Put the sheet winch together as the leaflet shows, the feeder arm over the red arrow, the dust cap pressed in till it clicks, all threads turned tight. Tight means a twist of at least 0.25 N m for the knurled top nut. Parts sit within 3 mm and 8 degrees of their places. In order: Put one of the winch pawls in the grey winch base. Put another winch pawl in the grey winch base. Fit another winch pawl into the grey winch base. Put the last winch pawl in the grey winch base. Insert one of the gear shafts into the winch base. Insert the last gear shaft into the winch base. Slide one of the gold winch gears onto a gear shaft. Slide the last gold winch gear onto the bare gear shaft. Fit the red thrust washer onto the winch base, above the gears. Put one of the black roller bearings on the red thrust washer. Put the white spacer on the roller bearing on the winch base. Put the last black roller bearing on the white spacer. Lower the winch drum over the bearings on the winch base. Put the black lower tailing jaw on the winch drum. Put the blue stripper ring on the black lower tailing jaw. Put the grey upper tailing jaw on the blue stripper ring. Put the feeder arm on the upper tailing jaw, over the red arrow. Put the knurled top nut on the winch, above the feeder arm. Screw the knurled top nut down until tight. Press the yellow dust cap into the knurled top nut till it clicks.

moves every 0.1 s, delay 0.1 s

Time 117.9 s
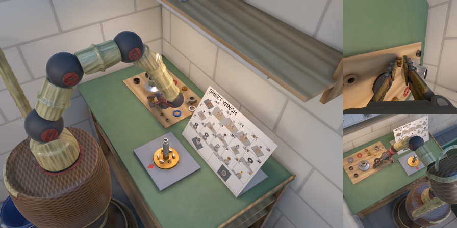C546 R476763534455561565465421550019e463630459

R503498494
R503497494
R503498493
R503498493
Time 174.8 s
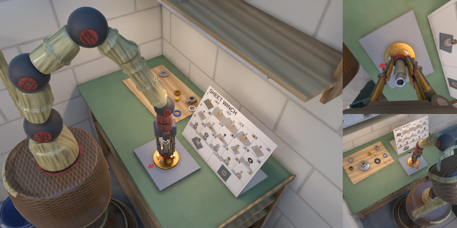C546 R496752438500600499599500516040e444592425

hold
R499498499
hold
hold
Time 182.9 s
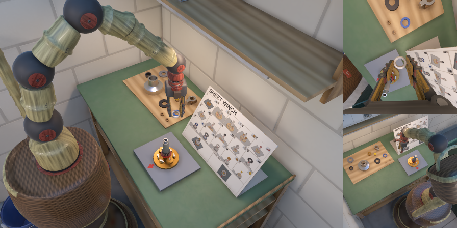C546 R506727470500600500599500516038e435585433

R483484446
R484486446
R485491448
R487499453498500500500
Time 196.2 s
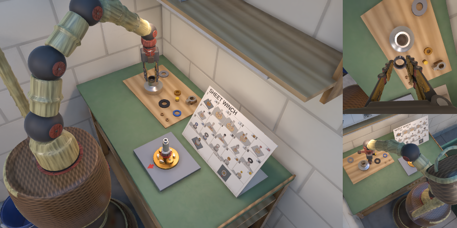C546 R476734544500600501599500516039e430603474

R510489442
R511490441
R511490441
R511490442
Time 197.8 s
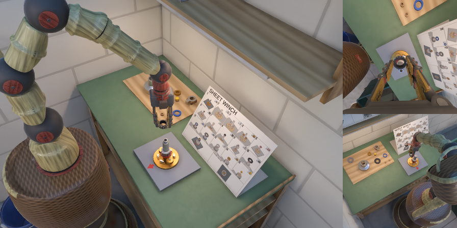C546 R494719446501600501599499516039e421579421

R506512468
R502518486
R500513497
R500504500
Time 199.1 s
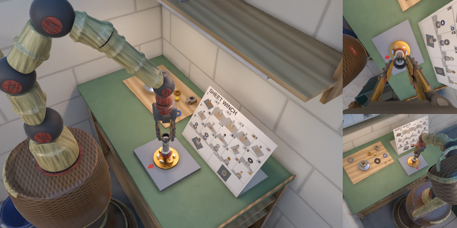C546 R496726438501600499599500516039e425581420

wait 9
R498498499
hold
hold
hold
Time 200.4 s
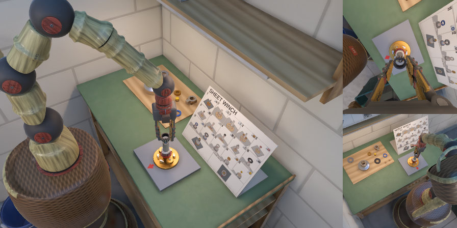C546 R496725437501600499599500516039e425581420

R499507500
R499514500
R498515500
R499511499
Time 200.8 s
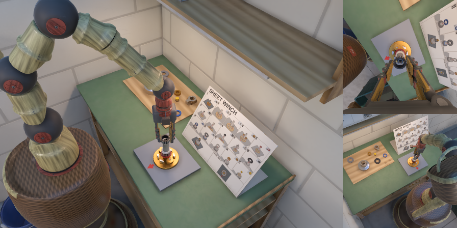C546 R496730438500600499599500516039e428583421

R499511499
R499514499
R499523499
R499528499
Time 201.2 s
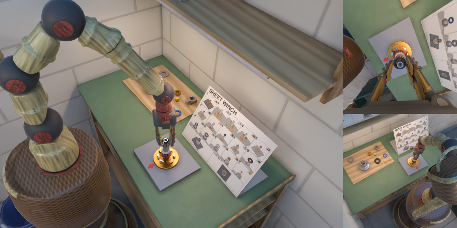C546 R496736438501600499599499516039e431584421

R499523499
R498513499
R498504499
hold
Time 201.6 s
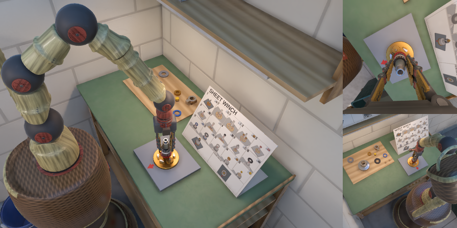C546 R496744438501600499599499516039e437589423

hold
R499500499500500500510
R499500499500500500508
hold
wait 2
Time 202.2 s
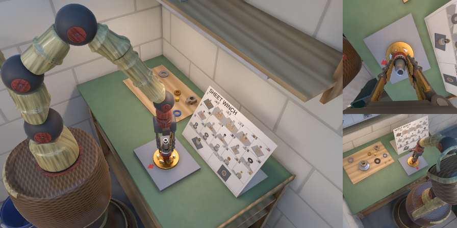C546 R496745438501600499599500516043e438589423

hold
R499498500
hold
hold
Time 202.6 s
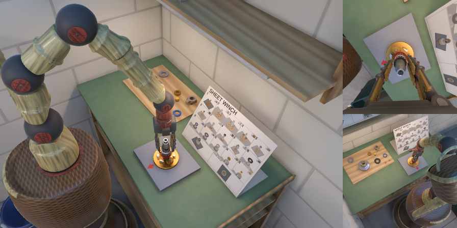C546 R496745438501600499599499516047e437589423

hold
R499487500
R498477505500500500526
R496476522
R492484540
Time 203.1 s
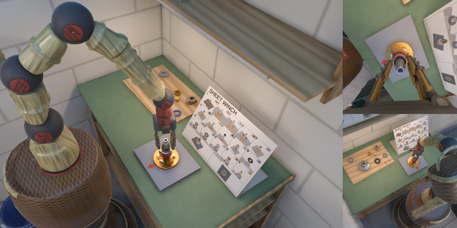C546 R496740438501600499599499516047e434587422

R492492552
R491497556
R490498556501500501500
R490498555
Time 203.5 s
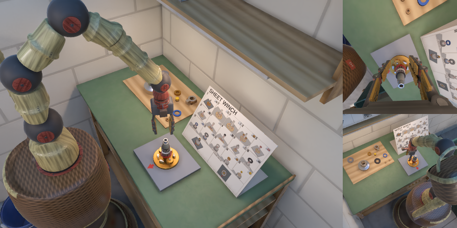C546 R492736461501600498599499516066e431587433

R490498554
R490498554
R490497555
R490498555
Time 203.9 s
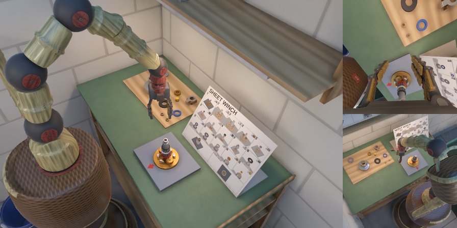C546 R488736484501600498599500516073e431589444

R491498555
R491498554
R491497554
R490498554
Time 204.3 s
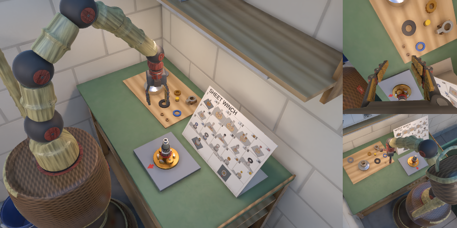C546 R485735508501600498599500516073e432594456

R491498554
R491498554
R491498554
R491497554
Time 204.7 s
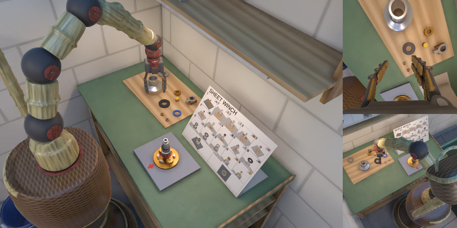C546 R481735531501600498599500516073e431600468

R490497554
R491498553
R491502551
R492508545
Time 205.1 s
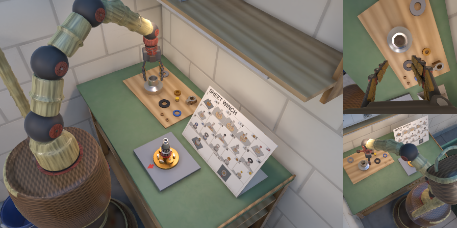C546 R477735552501600498599500516073e431606478

R495515528502500500500
R498520510
R500513499
hold
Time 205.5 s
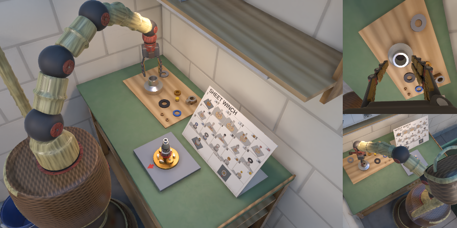C546 R475742565500600499599500516073e432615487

hold
hold
hold
hold
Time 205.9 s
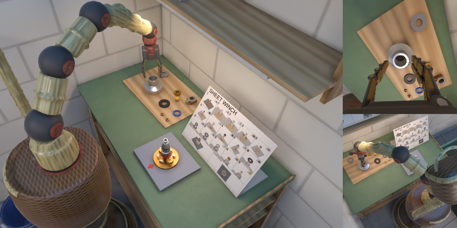C546 R475743565500600500599500516073e432616487

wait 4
R500498498
hold
hold
hold
R500507498
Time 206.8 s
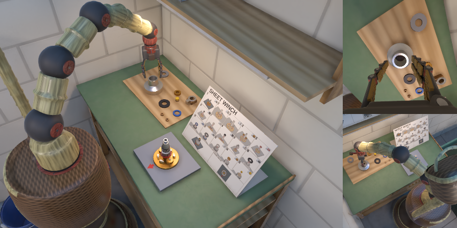C546 R476743565500600500599500516073e432616487

R501517498500500501500
R501521498
R501516499
R500507498
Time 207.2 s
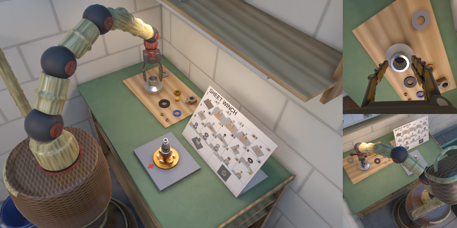C546 R476750565499600500599501516073e434619489

hold
R499497499
R499498499500500500473
hold
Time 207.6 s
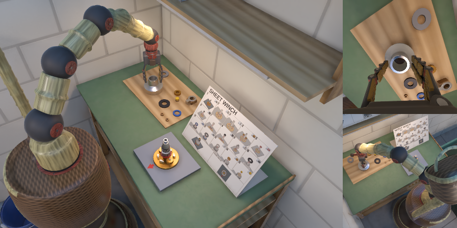C546 R476751565499600500599501516073e434621489

hold
hold
hold
hold
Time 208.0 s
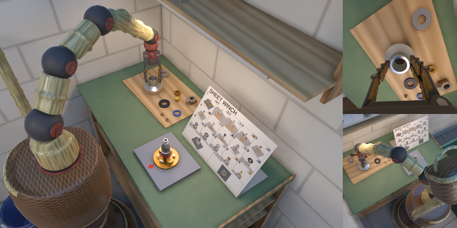C546 R476751565499600499599501516057e434621489

hold
hold
hold
hold
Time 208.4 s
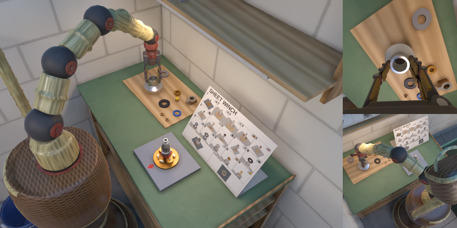C546 R476751565499600499599501516056e434621489

hold
hold
R500486497
R501474493
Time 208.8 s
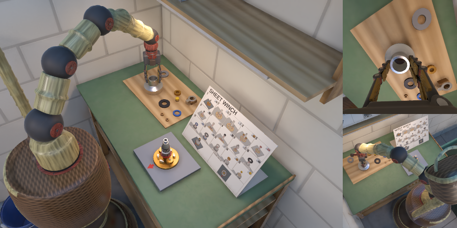C546 R476750564499600499599501516056e434620489

R504466478
R505468459
R507473447
R509477445
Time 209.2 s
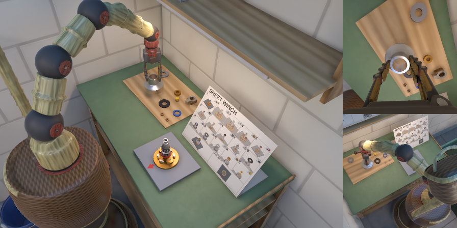C546 R478739550500600501599500516056e432607477

R509480444
R509481445
R508480445
R508480444
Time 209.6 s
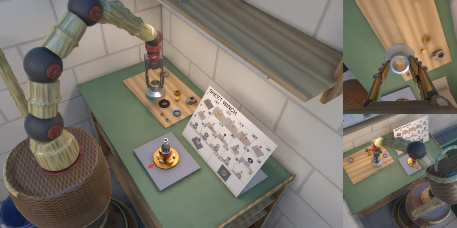C546 R482732527499600500599501516056e431596462

R509480444
R509480444
R509480444
R509480444
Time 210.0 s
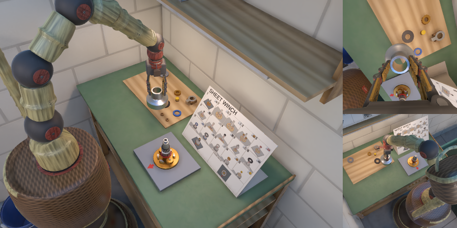C546 R485725507499600501599501516056e429589451

R509480444
R509480444
R509481444
R509480444
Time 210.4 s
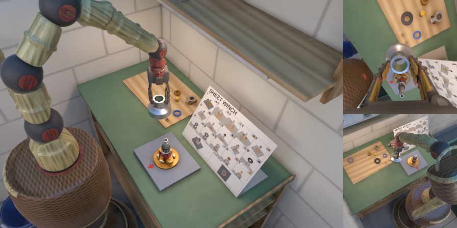C546 R489717481499600501599501516056e423581434

R509480443
R509480443
R509480444
R509481444
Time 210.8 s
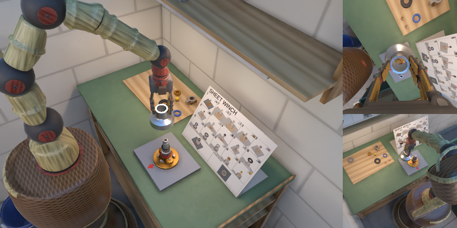C546 R493710458499600501599501516056e417577423

R509485445
R508491449
R505506467
R503520486
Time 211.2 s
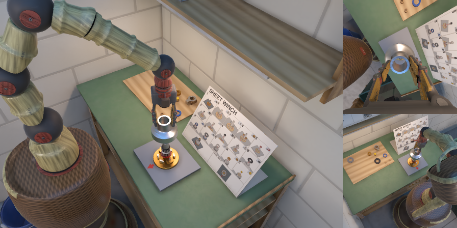C546 R496708438499600501599501516056e415576417

R501529497
R501530500
R499530500
R499528499
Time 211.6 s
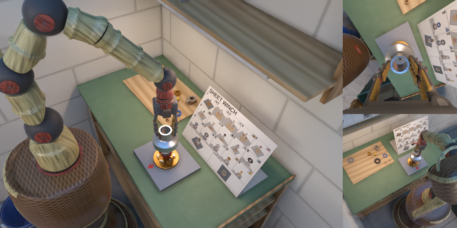C546 R496722438499600500599501516056e423580419

R499526499
R500522499
R499513499
hold
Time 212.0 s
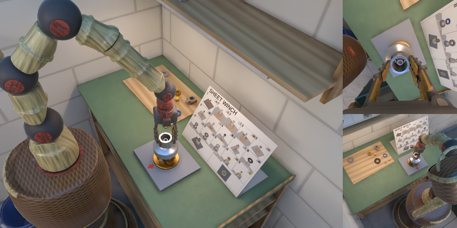C546 R496732437499600500599501516056e429583420

hold
hold
hold
hold
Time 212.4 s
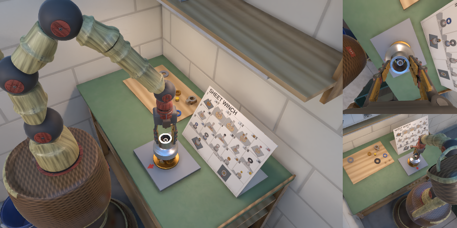C546 R496732437499600500599501516056e429584421

R500498500
R499498501
hold
hold
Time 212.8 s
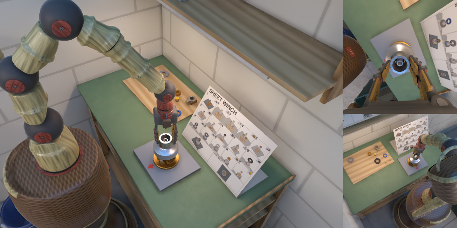C546 R496732438499600500599501516056e429584421

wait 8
R499497499
hold
hold
R499499499
R499501499
R499502499
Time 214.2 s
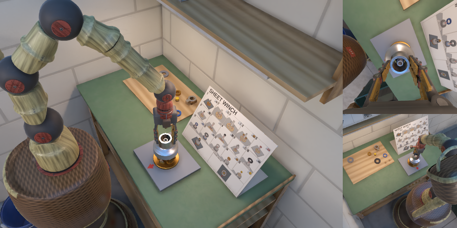C546 R496732438499600500599501516056e430584421

R500503500
R499503500
R499503500
R499502499
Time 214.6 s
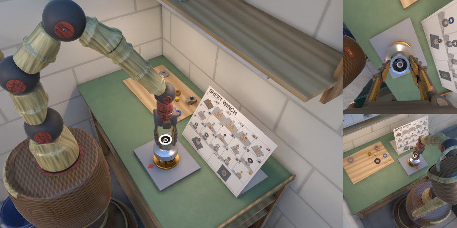C546 R496734438499600500599501516056e431585421

R499503499
R500503499
R500503499
R499503499
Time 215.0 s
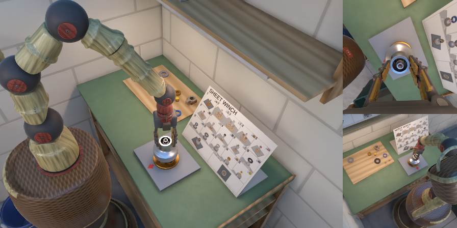C546 R496737438499600500599501516056e433586422

R499503500
R499503500
R499503499
R499503499
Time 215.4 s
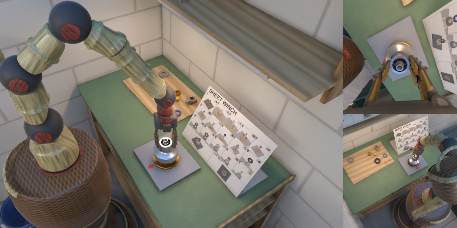C546 R496739438499600500599501516056e434587422

R499503499
R499503499
R499503499
R499502500
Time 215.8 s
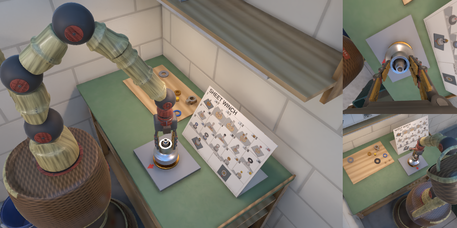C546 R496742438499600500599501516056e436588422

R499502500
R499503500
R500503499
R500503499
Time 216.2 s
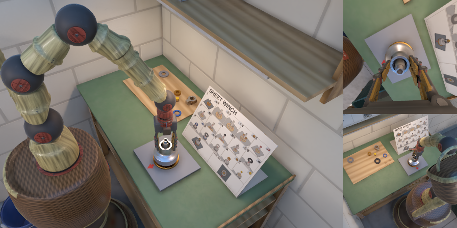C546 R496744438499600500599501516056e438590423

R500503499
R499502499
hold
hold
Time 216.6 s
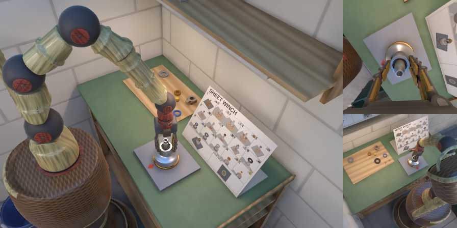C546 R496746438499600500599501516056e439590423

R499497499
hold
hold
hold
R500499500500500500510
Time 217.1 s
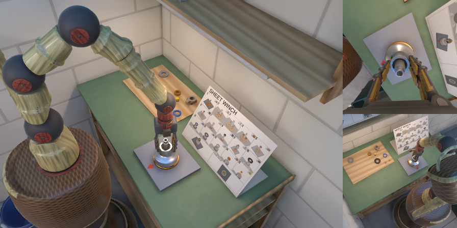C546 R496746437499600500599501516056e439590423

R500499500500500500506
hold
hold
hold
